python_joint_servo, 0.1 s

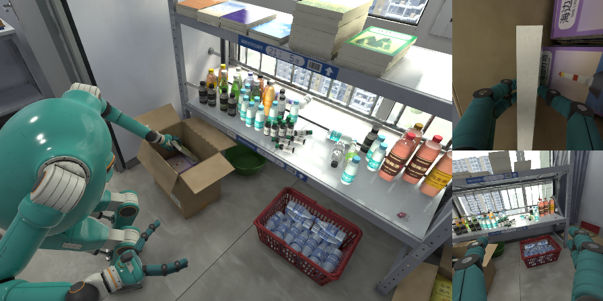R joints -15 18 54 138 121 -48 32, 331 -386 794, 91 41 -7, 40 -91 -9, 126, tips 0 -75 146, 12 74 147, -12 74 147. L joints 17 54 -21 80 -20 -27 95, 425 542 355, 64 31 -71, -65 -29 -71, 21, tips 0 25 144, 12 -13 145, -12 -13 145. Torso joints 253. Base. Camera 390 -797 1511, 19 71 -68, 97 -26 0
right.servo_j([-0.255, 0.307, 0.943, 2.411, 2.105, -0.845, 0.555])
right.gripper.move(0.126)
right.move_thumb(0.000, -0.075, 0.146)
right.move_index(0.012, 0.074, 0.147)
right.move_middle(-0.012, 0.074, 0.147)
left.servo_j([0.302, 0.942, -0.373, 1.390, -0.350, -0.473, 1.664])
left.gripper.move(0.021)
left.move_thumb(0.000, 0.025, 0.144)
left.move_index(0.012, -0.013, 0.145)
left.move_middle(-0.012, -0.013, 0.145)
torso.move(0.253)
base.move(0.000, 0.000, 0.000)

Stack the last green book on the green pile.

right.servo_j([-0.255, 0.306, 0.943, 2.410, 2.106, -0.847, 0.553])
left.servo_j([0.351, 0.904, -0.378, 1.297, -0.377, -0.427, 1.665])
left.gripper.move(0.040)
left.move_thumb(0.000, 0.027, 0.146)
left.move_index(0.012, -0.030, 0.147)
left.move_middle(-0.012, -0.030, 0.147)
